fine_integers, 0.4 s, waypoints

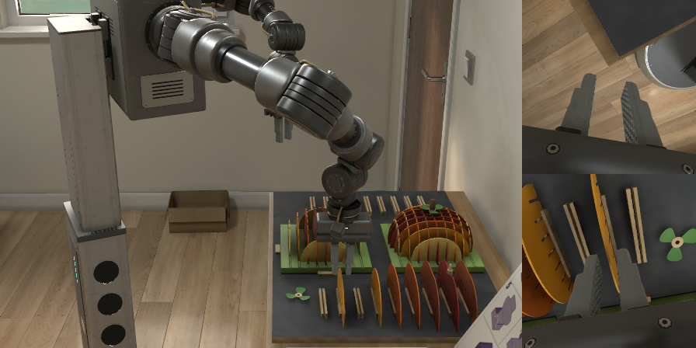R 312 -490 109, 0 0 -100, -91 40 0, 16. L 454 115 185, 0 0 -100, -92 -40 0, 26. Base. Camera -353 -1663 888, 35 85 -39, 92 -39 -2
31226,-49007,10896,17127,-26295,-47,1630,45362,11468,18481,-26254,17230,0,2612,0,0,0

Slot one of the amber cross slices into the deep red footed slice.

31288,-48937,9574,17160,-26284,-34,1630,45363,11479,18480,-26255,17237,13,2612,-9,0,-1
